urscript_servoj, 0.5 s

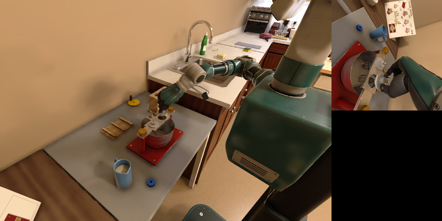R joints 79 55 -84 130 68 -49 -19, 451 -28 187, 47 0 -88, 0 100 0, 10, tips 15 28 124, 15 62 126, 7 45 63, -10 43 56, -22 42 51. Torso joints 674. Base. Camera 49 450 627, 51 -63 -58, -75 -66 7
servoj([1.3856, 0.9637, -1.4626, 2.2763, 1.1889, -0.8572, -0.3375])
rq_move(229)
set_thumb([0.015, 0.028, 0.124])
set_index([0.015, 0.062, 0.126])
set_middle([0.007, 0.045, 0.063])
set_ring([-0.010, 0.043, 0.056])
set_little([-0.022, 0.042, 0.051])
set_torso([0.674])
set_base([0.000, 0.000, 0.0000])

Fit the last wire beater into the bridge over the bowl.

servoj([1.3139, 0.9603, -1.4919, 2.2582, 1.1004, -0.8112, -0.3377])
rq_move(255)
set_thumb([0.016, 0.039, 0.121])
set_index([0.016, 0.051, 0.123])
set_ring([-0.011, 0.043, 0.055])
set_little([-0.021, 0.041, 0.051])
set_base([0.000, 0.000, 0.0003])
